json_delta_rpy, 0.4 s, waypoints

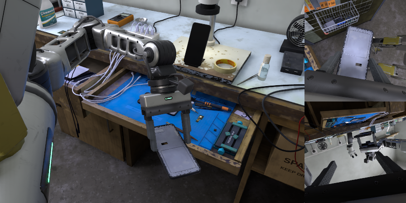R 361 -84 196, 20 98 -7, -98 20 4, 104. L 340 134 161, 0 -52 -85, -99 -9 5, 75. Camera 205 -268 604, 18 78 -61, 97 -23 -1

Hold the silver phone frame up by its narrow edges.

{"right": {"position": {"x": -20.4, "y": 50.4, "z": -21.4}, "rotation": {"roll": 0.3, "pitch": -0.2, "yaw": 0.8}}, "left": {"position": {"x": 10.3, "y": -76.2, "z": 21.8}, "rotation": {"roll": -0.2, "pitch": -0.9, "yaw": -10.8}, "grip": 0.59}}
